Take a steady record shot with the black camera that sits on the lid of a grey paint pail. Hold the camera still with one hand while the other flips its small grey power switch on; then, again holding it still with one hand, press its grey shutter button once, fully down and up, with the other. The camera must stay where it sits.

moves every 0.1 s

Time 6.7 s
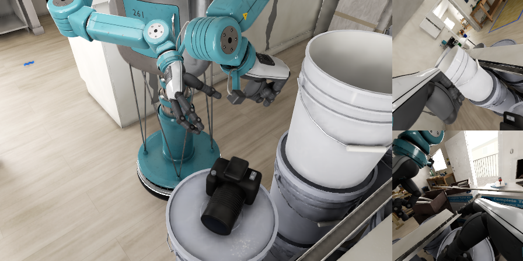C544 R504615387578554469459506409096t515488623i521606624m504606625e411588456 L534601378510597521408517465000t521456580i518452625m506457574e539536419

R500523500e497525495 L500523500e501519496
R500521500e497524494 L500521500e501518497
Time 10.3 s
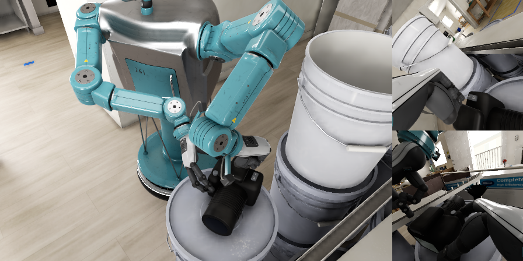C544 R512671385578555471461506408092t517492624i521601625m504597625e415636442 L535655379510597521408517465000t521456580i518452625m506457574e541575410

Rt499521503i499487502m500495500
Rt499529502i499483502m500492500
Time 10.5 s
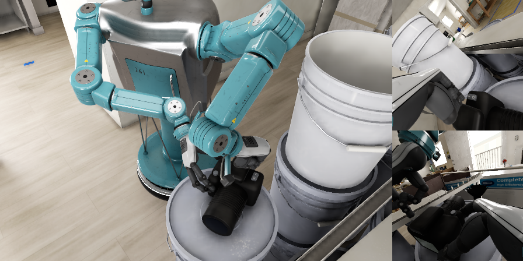C544 R512671385578555471461506408087t517495625i521597626m505597625e415636442 L535655379510597521408517465000t521456580i518452625m506457574e541575410

Rm500491500 L501501499
Rm500490500 L503505498
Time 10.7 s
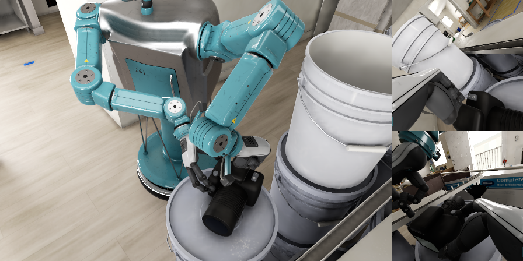C544 R512671385578555471461506408085t517497625i521597626m505597625e415636442 L535655379510597521408517465000t521456580i518452625m506457574e541575410

Rm499489500 L504509498
R499501500i499485502 L503511499
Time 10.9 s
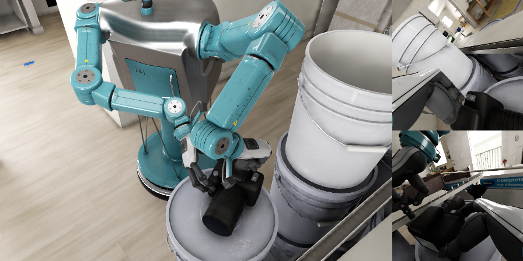C544 R512671385578555471461506408084t517498625i521597626m505597625e415636442 L536657378510597521408517465000t521456580i518452625m506457574e541576409

L501511500e504509496
L500510501e507511496
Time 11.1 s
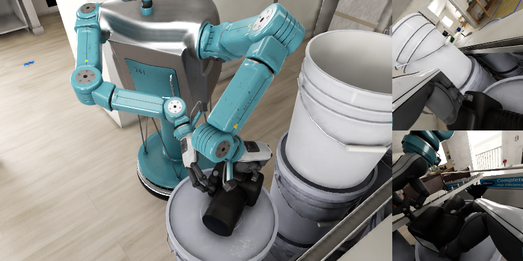C544 R512671385578555471461506408084t517498625i521597626m504597625e415636442 L536659379510597521408517465000t521456580i518452625m506457574e542577409

L500509500500500500500e506509497
L500501500i499499500e503502500
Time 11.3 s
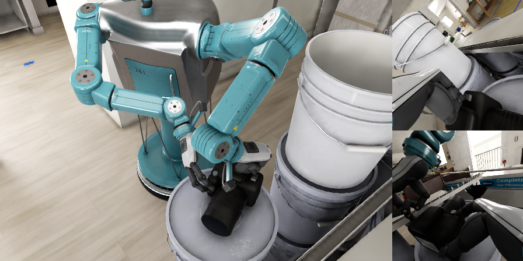C544 R511671385578555470461506408084t517498625i521597626m504597625e415636442 L536659379511597521408518465000t521456580i518453624m506457574e543579408

L501493500e504498503
L501487500e504495505
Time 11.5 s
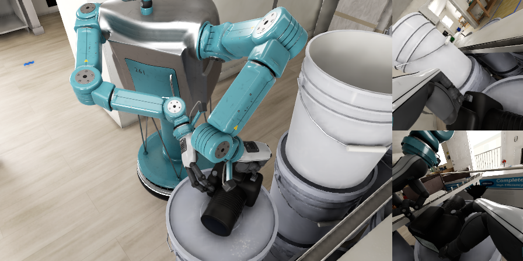C544 R511671385578555470461506408084t517498625i521597626m504597625e415636442 L536658379511597521408517465000t521456580i517454624m506457574e544578409

L500484500e501493505
L499490500i500498501
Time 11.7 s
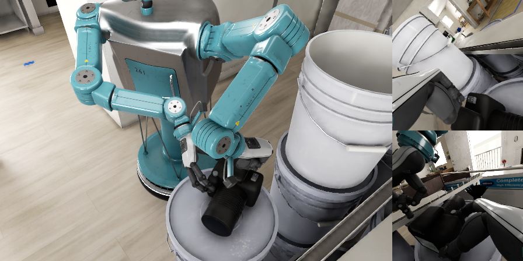C544 R512671385578555470461506408084t517498625i521597626m504597625e415636442 L536655379510597521408517465000t521456580i518454624m506457574e544577410

hold
hold
